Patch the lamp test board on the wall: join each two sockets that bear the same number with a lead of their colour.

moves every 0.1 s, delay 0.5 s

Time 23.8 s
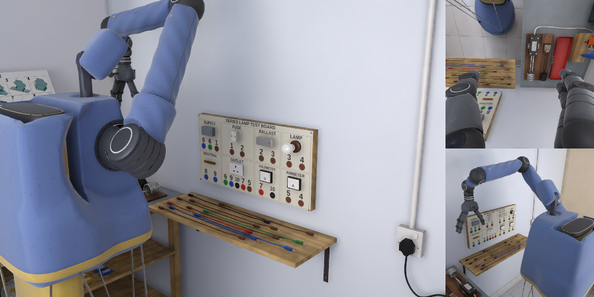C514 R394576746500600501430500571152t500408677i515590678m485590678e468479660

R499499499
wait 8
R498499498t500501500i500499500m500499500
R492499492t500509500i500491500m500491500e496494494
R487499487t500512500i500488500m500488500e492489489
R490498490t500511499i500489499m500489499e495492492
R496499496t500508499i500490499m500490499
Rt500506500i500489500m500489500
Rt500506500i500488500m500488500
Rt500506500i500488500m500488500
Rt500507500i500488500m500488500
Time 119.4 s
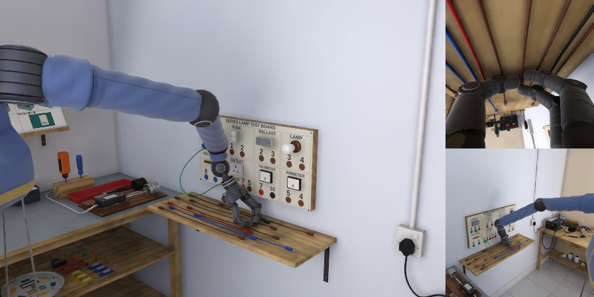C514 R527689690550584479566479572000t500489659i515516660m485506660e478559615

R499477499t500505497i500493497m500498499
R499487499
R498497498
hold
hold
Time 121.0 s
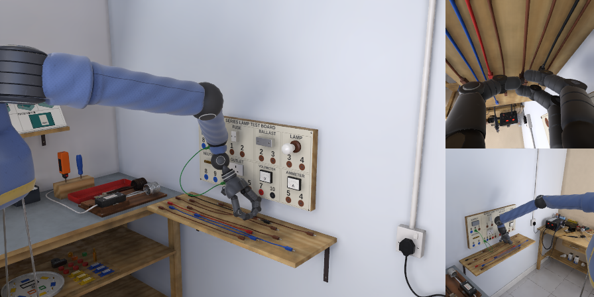C514 R527681689550584479566480573000t500491659i515517661m485503659e481553613

R480475510499483500500t500510493i500488494m500494496
R480476515499483500500t500512492i500487494m500493496
R479477517499482500500e505484496
R480478517500482500500i500487493m500494496e504484497
R481479516500483499500t500513491i500485492m500493495e505485495
R480479517500483500500t500515489i500483491m500491494e503487497
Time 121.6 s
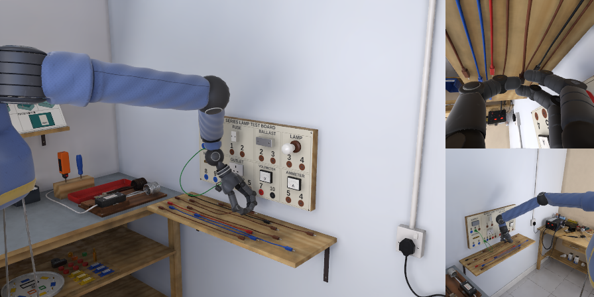C514 R523674690554583487551480584000t500491659i515517661m485502659e487546608

R480479518499483500500t500516488i500482490m500490493
R481479518499483500500t500517488
R481479519500482500500
R481480519500482500500
R482480519499482500500i500481490
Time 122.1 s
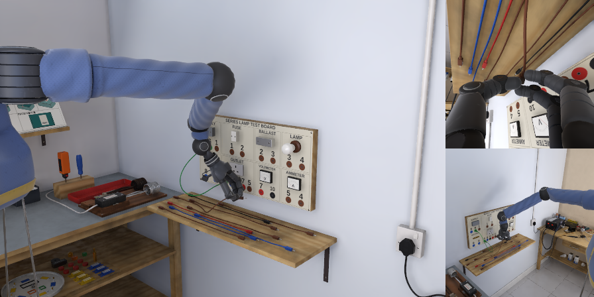C514 R512663700556583505520481596000t500491658i515517661m485501658e491536605

R482480520499482499500e501488498
R483479521500483499500e501487498
R483479521500483500500t500515489i500482490m500491494e502489496
R485479521500482500500t500516489i500481490e503490494
R487479520500482500500t500516488i500481489m500490493e503490494
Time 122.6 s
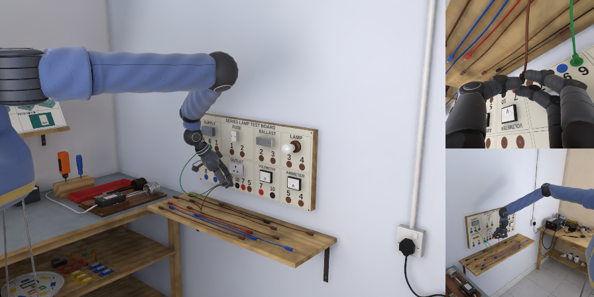C514 R502652711552582522486482597000t500492658i515517662m485501658e493529602

R490476521500482500500e503489494
R497479519499482500500t500515489i500482490m500491494
R504480516500484500500t500516489i500481490
R503488509500490501500t500516488i500480489m500490493
hold
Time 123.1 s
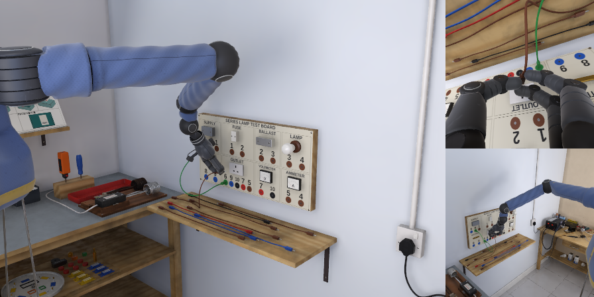C514 R493642723543582537454485588000t500492658i515517662m485501658e494521600

R499498500501499500500t500514490i500483490m500492495
Rt500510493i500486492m500495497
Rt500507495i500489494m500497498
Rm500497498
hold
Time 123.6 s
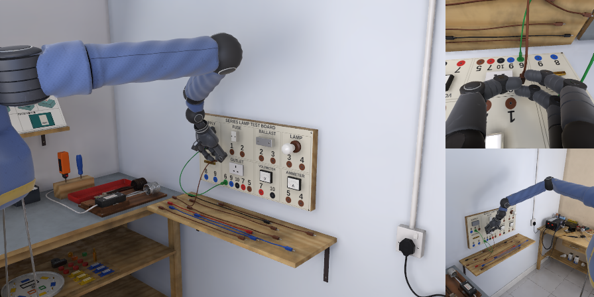C514 R492632732532582547432486572000t500492658i515517662m485501658e496516596

R499499499
R499500499
hold
R498498499
hold
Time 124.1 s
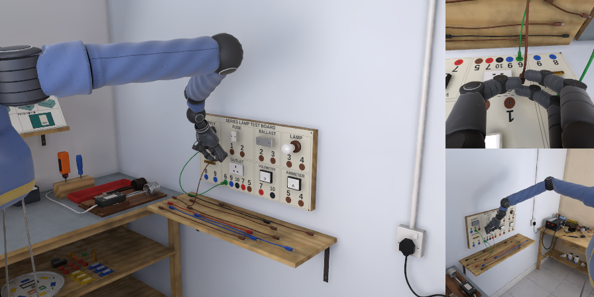C514 R492632733531582548430485570000t500492658i515517662m485502658e496516596

hold
R515483494498496497500
R529470490496492495500e506484486
R524476495497494497500t500510494i500487493m500495497
R512491503t500511493i500486493m500493496
R505498507m500494497
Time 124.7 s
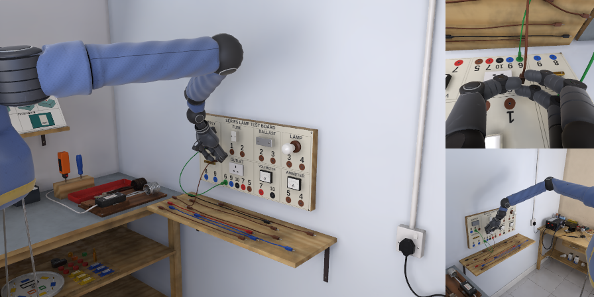C514 R492632733531582548430485570000t500492658i515517662m485502658e496516596

R503499506t500508495i500489494m500496498
R502498503
R501497501
hold
hold
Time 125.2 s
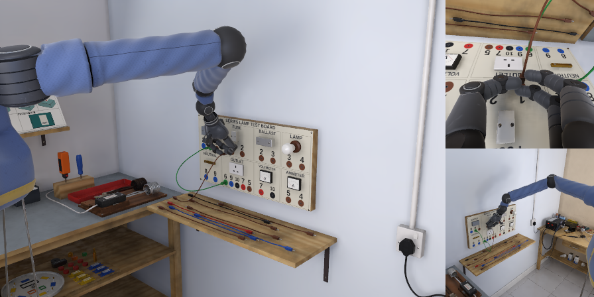C514 R502624731531583547425491565000t500492658i515517662m485502658e498511592

hold
hold
hold
hold
R501498501i500488494
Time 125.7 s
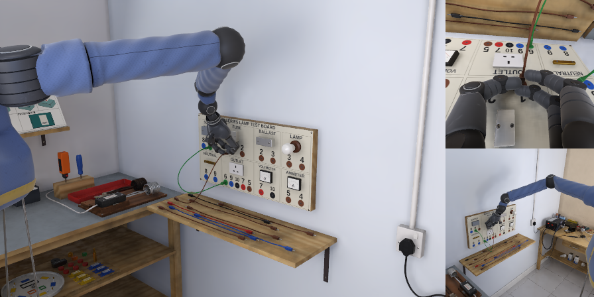C514 R503624733531583547425491565000t500492658i515517662m485502658e497511593

R503497504t500509494
R505497505t500511493i500486493m500494496
R506498506t500513491i500484492m500492495
R505499505t500515490i500483491m500491494
R505498504t500517488i500481489m500490493
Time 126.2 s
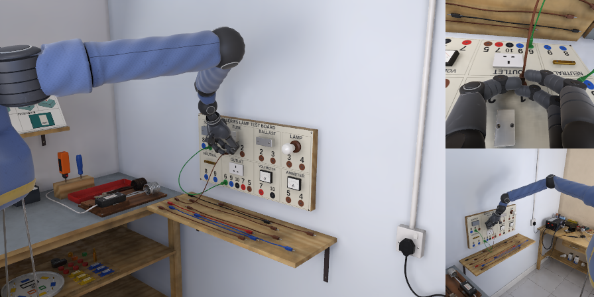C514 R503624733531583547425491565000t500492658i515517662m485502658e497511593

Rt500518487i500479488m500488492
Rt500519486i500478488
hold
hold
R501498500t500510494i500488495m500494497
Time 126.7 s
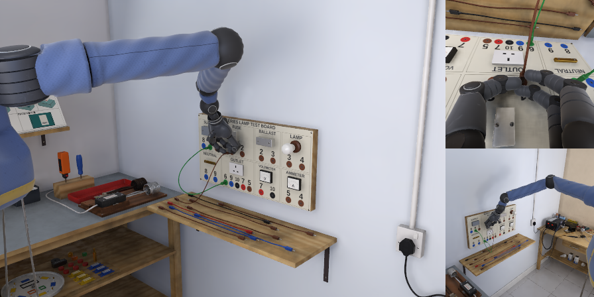C514 R505624735531583547424491565000t500492658i515517662m485501658e496512594

R498497498t500500501i500499500m500499500
R497496497t500498500i500501500m500501500
R497494496t500497499i500503500m500502499
R496489494t500496499i500505500m500503499
R493485492t500492500i500508499m500512500e501493496
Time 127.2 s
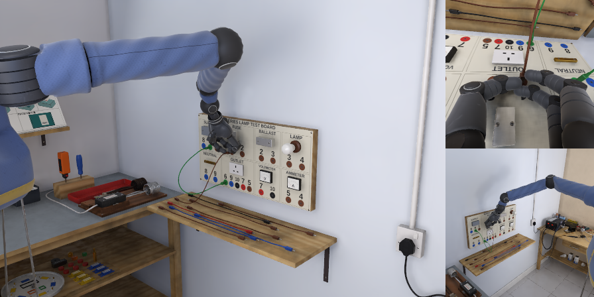C514 R505624735531583547424491565000t500492658i515518662m485500657e496512594

R492480490t500491501i500506499m500516502
R490477487i500501499
R485476482i500496499m500508502
R477478479i500494499
R465482485t500499500e499490499
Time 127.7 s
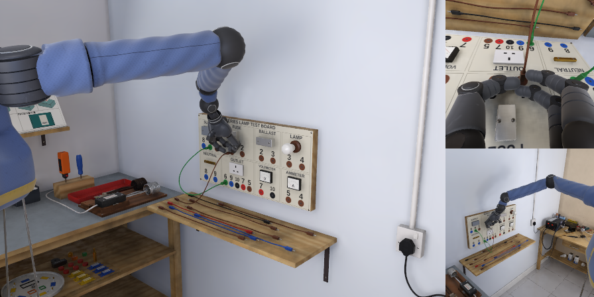C514 R504622734531583547425491565000t500489658i515520662m485502657e497511592

R455487496e493491512
R451489514499498500500e487494525
R454492527499495501500e484497531
R457493533499494502500e482499534
R458493533500494502500e481500534
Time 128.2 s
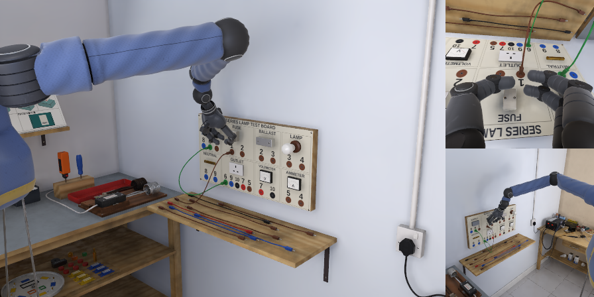C514 R497611726531582548425491565018t500480659i515522660m485518660e500505585

R459491533501494501500e481500531
R458491533501494501500e479500532
R458493534500494502500e478504533
R459499534500494502500e478508532
R466515531501494501500e480514529
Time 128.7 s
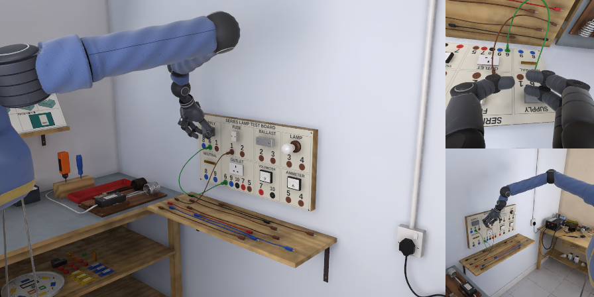C514 R473606734527583548421490561017t500480659i515519660m485519660e493500597

R474530526501494501500e484521524
R484542519501494502500e490529518
R492549513501494502500e495533511
R498552508501493502500
R500552506501493501500
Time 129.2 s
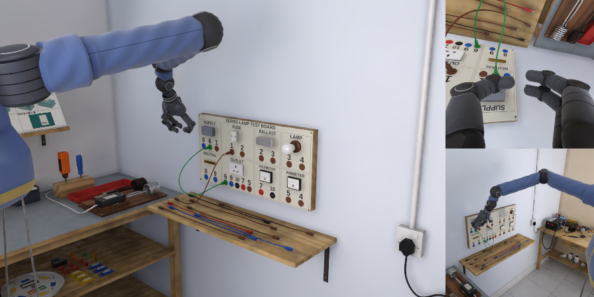C514 R451604753519584551415488552017t500480659i515519660m485519660e480500615

R501552505501494501500e496537508
R501553505501494502500e495535507
R503553505501494502500e493537507
R505552503501494501500e494539504
R504545502501494501500e493535504
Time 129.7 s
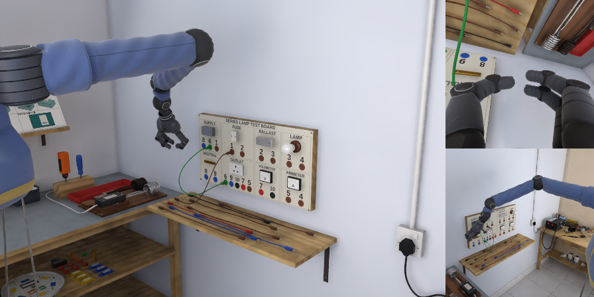C514 R442627764511584553410486541017t500479659i515519660m485519660e474514625

R503539500501495501500e493530503
R503527500501497501500e493523504
R502519499501499500500
R500508499
hold
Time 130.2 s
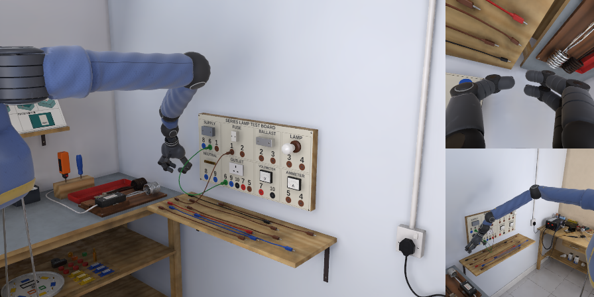C514 R443657768502584554406483530017t500479659i515519660m485519660e471532629

hold
hold
R494493494t500501500i500499500m500499500
R487488487t500503499i500497499m500497499
R479485479t500501499i500499499m500499499
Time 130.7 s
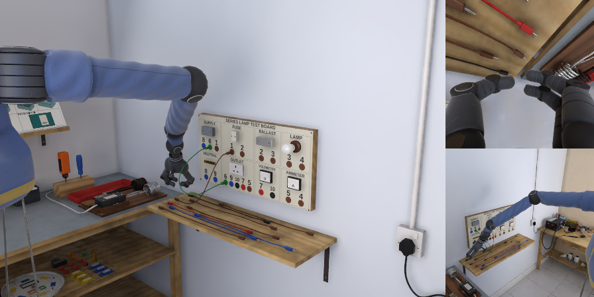C514 R445671769499584554405482525017t500479659i515519660m485519660e469541630

R471486472t500500501i500500501m500500501e510490491
R467488466502504501500t500499501i500501501m500501501e513493487
R465490463503508501500e513499486
R465492461504510501500e511504487
R466492461504511502500e511505487
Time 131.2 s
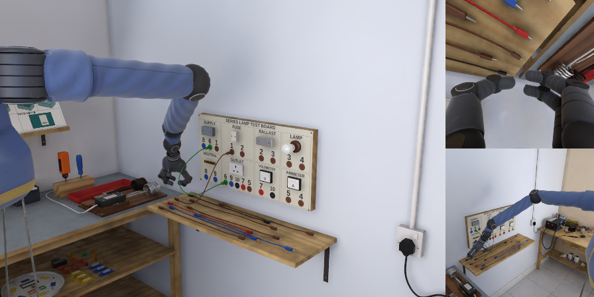C514 R442669766499584555405482526015t500480658i515518660m485518660e471540628

R472491458504511502500e511506486
R481486458504510501500e513502484
R503480465504510501500e518496478
R523474476504510502500e522491472
R536472485504510502500e521490470
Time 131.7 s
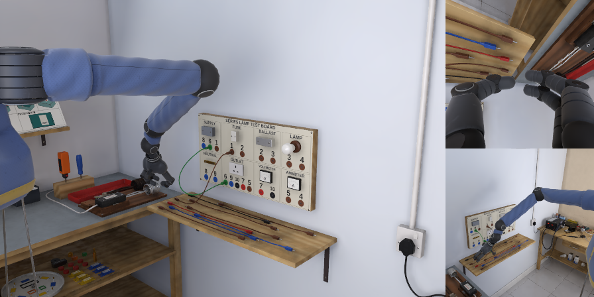C514 R424663745504581559409479536015t500480659i515518660m485518660e479536620

R541472491504511501500e518490473
R542473493504511501500e517491473
R542473494505510501500e515492471
R541474493505510501500e515494471
R541473492504511501500e513493474
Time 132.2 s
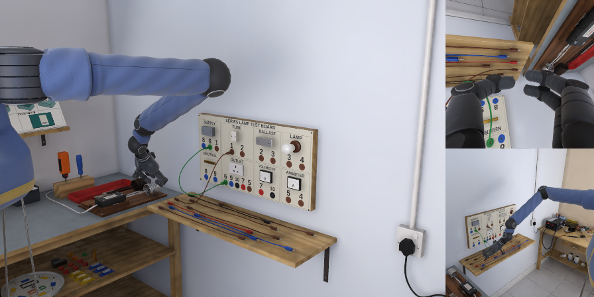C514 R423655728513576563418472550015t500480659i515518660m485518660e488534609

R542473493504511501500e512491476
R541473494505511501500e511493476
R541473493505511501500e510495475
R541473493504511501500e510495478
R542473494504511501500e509495480
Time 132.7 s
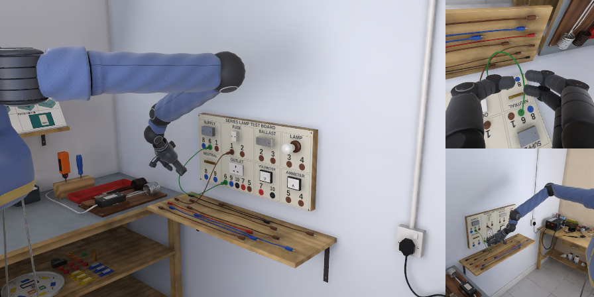C514 R450639723525571566432464564015t500480659i515518660m485518660e498529593

R542473496504510500500e507496481
R542478501504510500500e504496488
R542483507505511501500
R533495515505511501500
R524508519504510501500
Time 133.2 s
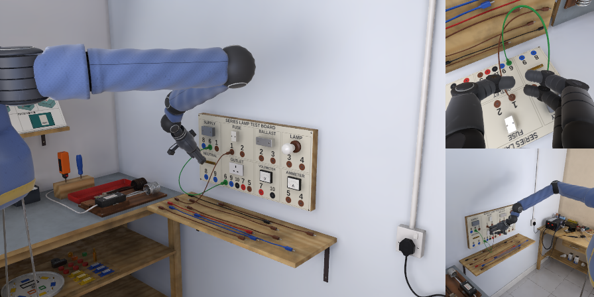C514 R474624720536566566447456573015t500480659i515518660m485518660e504524580

R514513517503506500500
R508511512e495506511
R502505505
hold
R498497498500500500500
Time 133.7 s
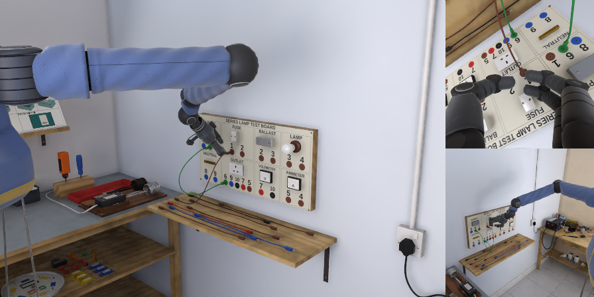C514 R495616723546562563462450577015t500480659i515518660m485518660e506523575

hold
hold
hold
hold
hold
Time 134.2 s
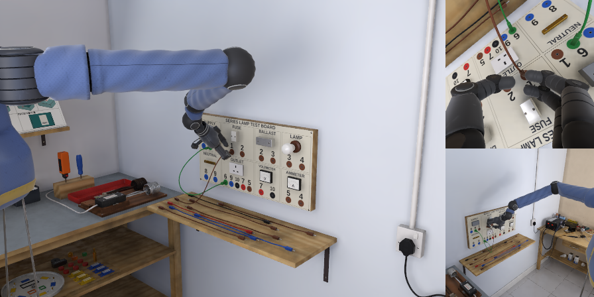C514 R500621729549561562466447578015t500480659i515518660m485518660e504525580

R498498500
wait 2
R498498499
hold
R501502502
R507508508500501500500
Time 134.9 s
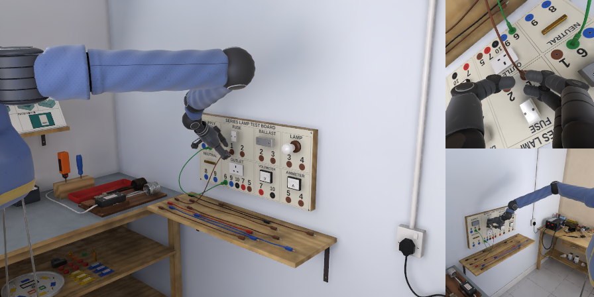C514 R500621729549561562466448578015t500480659i515518660m485518660e504525580

R509512511
R506510509
R503506505
hold
hold
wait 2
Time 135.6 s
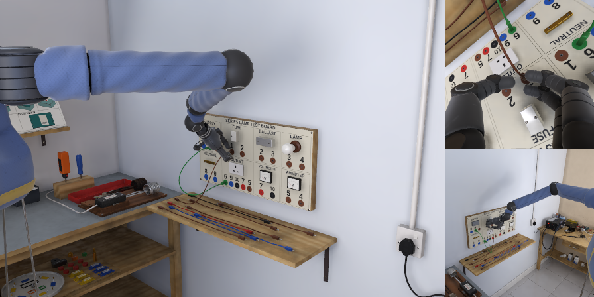C514 R503625732549561562467448579015t500480659i515518660m485518660e502527583

R498499501t500505500i500495500m500495500
R498499501501500499500
Rt500505500i500495500m500501500
Rt500504500i500495500m500502500
Rt500504500i500500499
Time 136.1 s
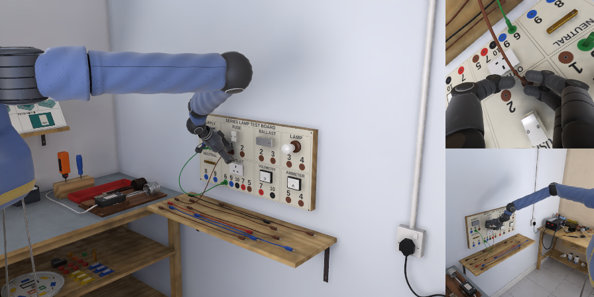C514 R504627734550561562467448578016t500480659i515518660m485518660e502529584

Rt500504499
Rt500499499i500499499
Rt500506495i500492496m500493497
Rt500511492i500487494m500488494
Ri500489495m500490495
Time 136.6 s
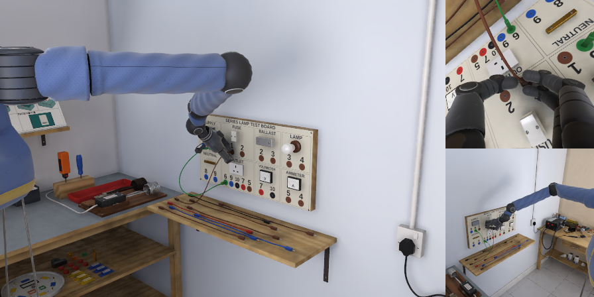C514 R504627734550560562467447578006t500486659i515513661m485517660e502529584

R501498501t500512492i500490495m500491496
R503497504t500513492i500490496m500494498
R505496506500500500500t500515491i500489496m500494498
R507495508t500517489i500487495m500493497e498499506
R509495510e496499507
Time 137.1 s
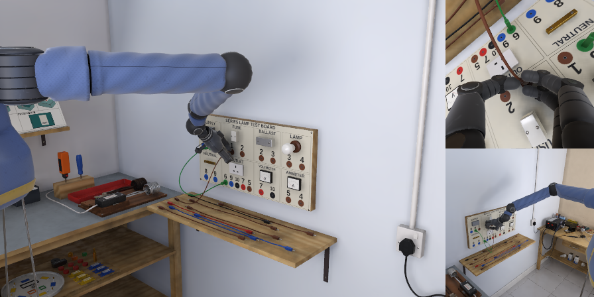C514 R504627734550560562466447578000t500489657i515510658m485514658e502529584

R509495510t500517488i500487495m500494497e498500506
R509495508e498500504
R510495508
hold
hold
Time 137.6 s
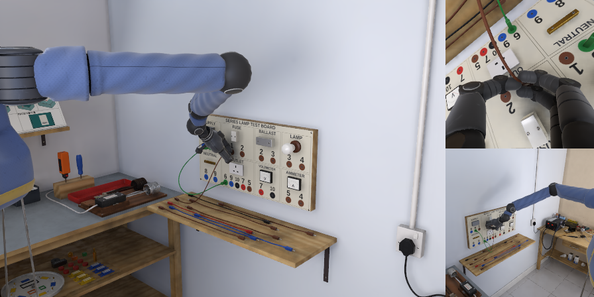C514 R505628734550561562466448578000t500492656i515506656m485504654e502529585

R504496504t500515491i500490497m500496499
R498498500t500505496i500499501m500504502
R497497499t500492501i500510503m500512504
R497495498t500487502i500513504m500515505
R496489496t500486503i500514504m500517506
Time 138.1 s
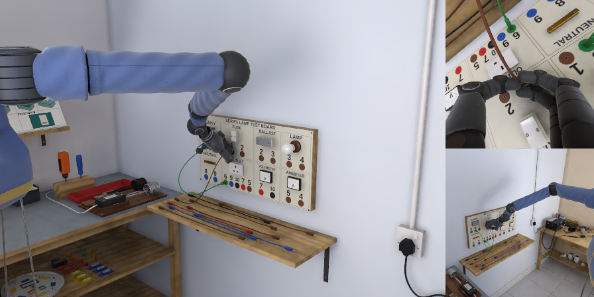C514 R505628735550560562466448578000t500492656i515505655m485504654e501529585

R493482494t500493502i500512504m500517507
R491476491i500508502m500510503e503492493
R490475487t500501500i500501500m500501500e505489492
R484476482i500498499m500497499e505492489
R477480477i500497499e504494488
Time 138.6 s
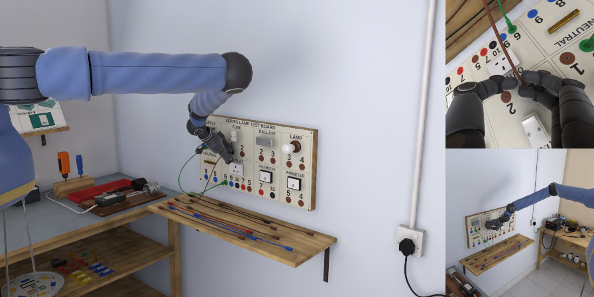C514 R504628734550561562466448578006t500483658i515513658m485509656e502529584

R466490477e502499496
R456502482499499500500i500498500e499503507
R451514491497495499500i500499500e495507514
R451521500496491498500e492507517
R451525504495489498500e492510519
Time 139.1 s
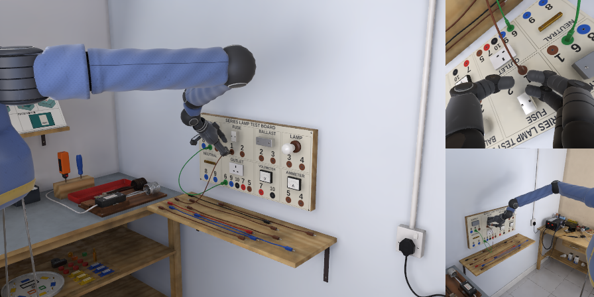C514 R499617728550560562466447578020t500479659i515522661m485521660e504524579

R452525505495489499500e491510520
R452525505495489499500e489509522
R452524505495488499500e490507522
R452524505495488499500e489508522
R453525506495488499500e488511522
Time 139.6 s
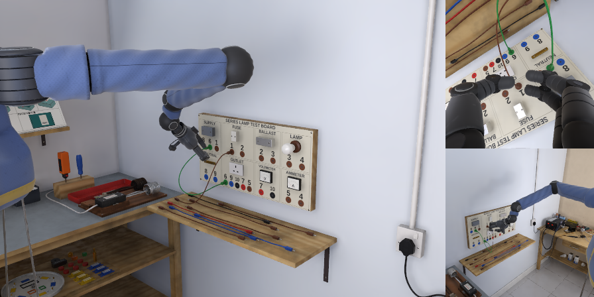C514 R475622721545562564458451576018t500480659i515519660m485520660e503525582

R453525506495488498500e486512524
R453525506495488498500e484512525
R453524506495488499500e484509525
R455524508495489499500e482511526
R461525515495489499500e479512527
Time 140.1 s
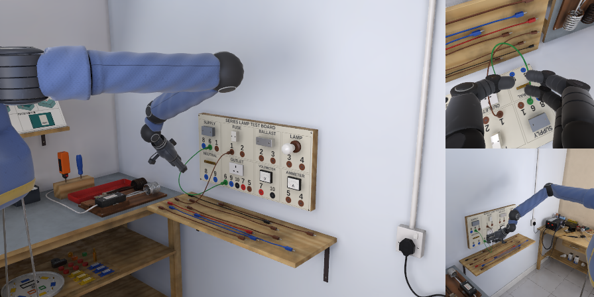C514 R448637724532567566441460570018t500480659i515519660m485520660e497529595

R472525525495488499500e480510525
R495519535495488499500e486504518
R517511541495488499500e490500512
R530505543495488499500e493497509
R534504541495488499500e492497510
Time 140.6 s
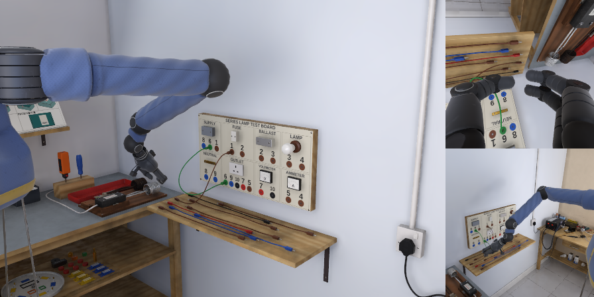C514 R425651728522572566427468560018t500480659i515519660m485520660e487535610

R537505540495489499500e489501512
R536507538495489499500e486505514
R531510532496489499500e483508517
R525513524496490498500
R516513515498494499500
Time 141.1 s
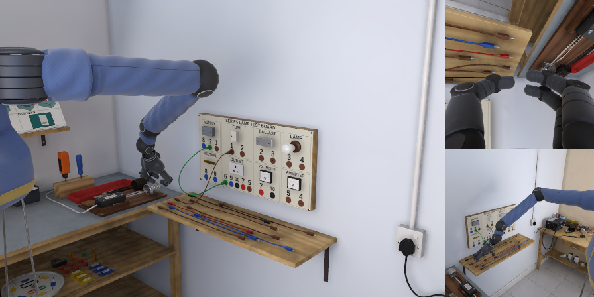C514 R427661750509579561413476543018t500480659i515519660m485520660e478536621

R508512507
R504507502500500499500
R501500500
hold
hold
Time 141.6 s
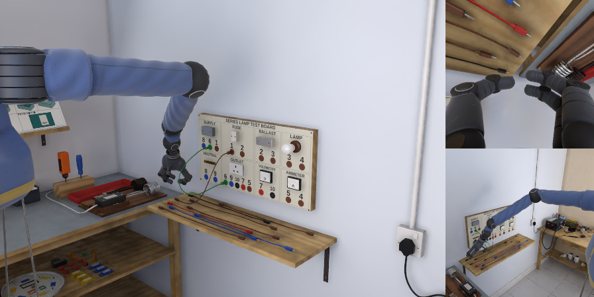C514 R443668768499584554405482526018t500480659i515519660m485520660e470537629

R499512499500504501500
R499526499500507501500
R498532498500509501500e486528507
R498528499501509501500e487525505
R499522498501505501500e489521505
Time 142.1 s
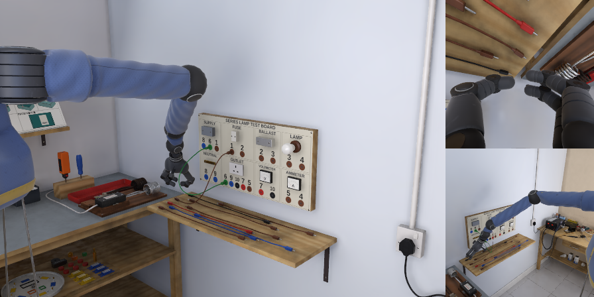C514 R445671769499584554405482525018t500480659i515519660m485520660e468541631

R499515498e491516504
R499508499e493513503
R499506498
hold
hold
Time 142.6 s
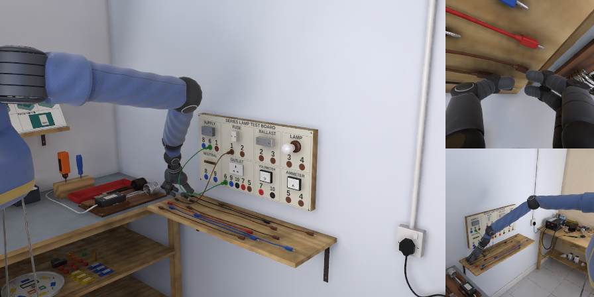C514 R445684769503584554409480537018t500480659i515519660m485520660e464550632

R500499500t500499500
R501498500i500500501
R502498500
hold
R500500499
R499501499
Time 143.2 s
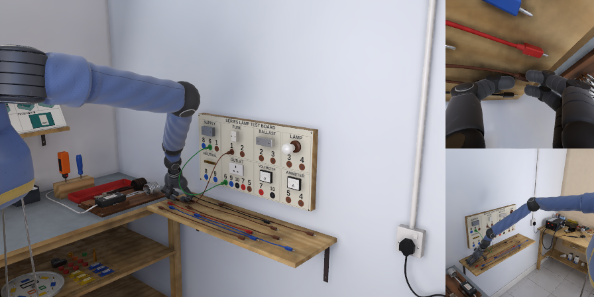C514 R445689769503584554410479538017t500480658i515519659m485520660e462554633

R499502499i500499501
hold
hold
Rt500505501i500495501m500495500
hold
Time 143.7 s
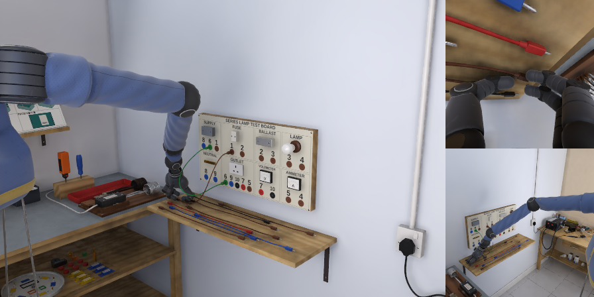C514 R446689769503584554410479538018t500479658i515520660m485520660e463554633

Rt500504500m500495500
R500502498t500504499i500495500m500495500
Ri500495500m500495500
Rt500503500m500495500
Rt500503500i500495500m500495500
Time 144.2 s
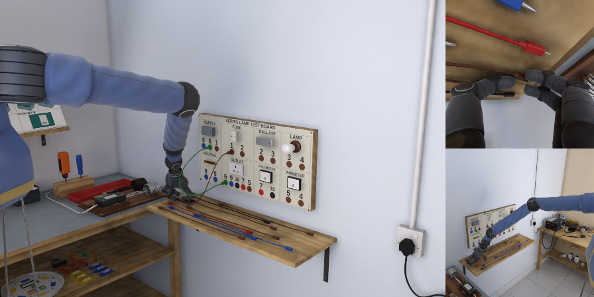C514 R446689769503584554410479538014t500482659i515519660m485517660e462554633

Rt500501499i500498499m500499499
Rt500505496i500494497m500496497
Rt500509494i500491496m500493495
Rt500509494i500490496
Rt500509495i500488496m500494497
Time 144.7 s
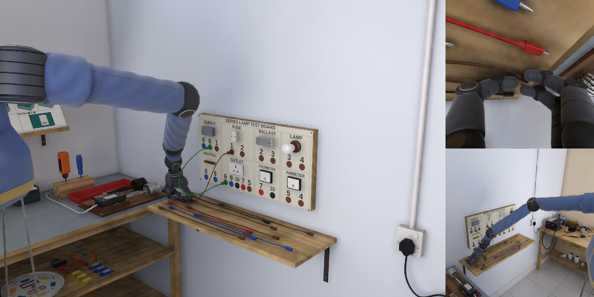C514 R445689769503584554410479538005t500486659i515517660m485510660e462554633

R500498498t500509495
R500493498i500487495
R499485499t500509495i500486494m500496499
R498476500t500506497i500488495m500498500
R498477500t500503498i500491496m500501501
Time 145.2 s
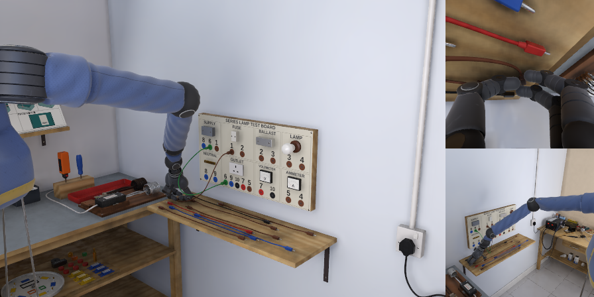C514 R446689769503584554410479538000t500490656i515517659m485503656e462554633

R499487500t500503499i500492496
hold
Rt500504498i500492496
R499499499
R496493496t500506496i500491495m500498499
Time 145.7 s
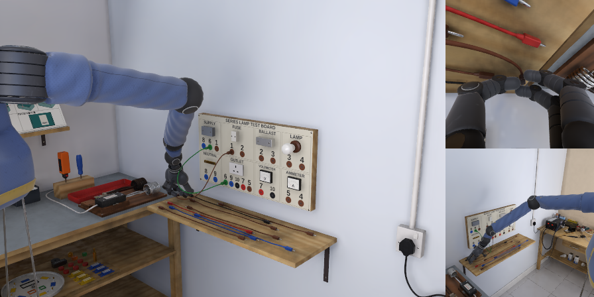C514 R446684769503584554410479538000t500490657i515516661m485502657e465551632

R492483492t500507496i500490495e504490499
R486473486e508481497
R479465480t500508496i500489494m500497499
R476462474501502502500
R474462471503504506500t500509495i500487493m500496498
